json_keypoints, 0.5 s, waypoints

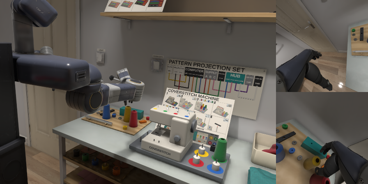R 739 -118 146, -1 0 -100, 99 -10 0, 55, tips 15 12 124, 24 81 125, 7 82 125, -10 40 66, -21 39 60. L 488 272 251, 0 0 -100, -86 -50 0, 96, tips 15 12 123, 21 -106 124, 4 -106 125, -13 -107 122, -28 -104 102. Base. Camera -527 -616 579, 92 31 -25, 34 -94 6
{"right": {"points": [739.2, -117.8, 266.3, 701.5, -114.3, 146.5, 775.7, -121.7, 146.2], "thumb": [14.8, 11.9, 124.2], "index": [23.6, 81.4, 125.3], "middle": [6.5, 81.6, 125.2], "ring": [-9.8, 40.1, 66.0], "little": [-21.4, 38.7, 59.8]}, "left": {"points": [488.4, 271.7, 370.8, 438.3, 242.4, 250.8, 538.6, 300.6, 250.8], "thumb": [15.1, 12.0, 123.1], "index": [21.1, -105.7, 124.2], "middle": [4.0, -106.2, 125.3], "ring": [-12.6, -106.9, 121.5], "little": [-28.2, -104.4, 102.2]}, "base": [0.0, 0.0, 0.000]}

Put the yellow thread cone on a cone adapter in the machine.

{"right": {"points": [740.2, -119.9, 222.6, 719.6, -117.7, 102.6, 761.0, -121.5, 102.7], "thumb": [14.8, 25.2, 124.2], "index": [23.6, 68.1, 125.3], "middle": [6.5, 68.3, 125.3], "ring": [-9.9, 40.1, 65.4], "little": [-21.2, 38.6, 59.8]}, "left": {"points": [488.5, 271.5, 370.8, 438.4, 242.2, 250.9, 538.7, 300.4, 250.8]}, "base": [-0.1, -0.1, 0.000]}
